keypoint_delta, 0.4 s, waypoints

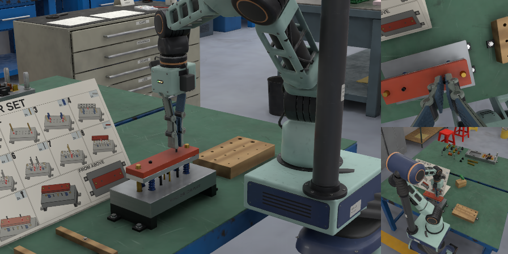R -43 509 1439, 0 100 0, 63 0 77, 7. Base. Camera 1484, 0 32 95, 100 1 0

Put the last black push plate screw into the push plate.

R500508500505500505497500495 B500500500
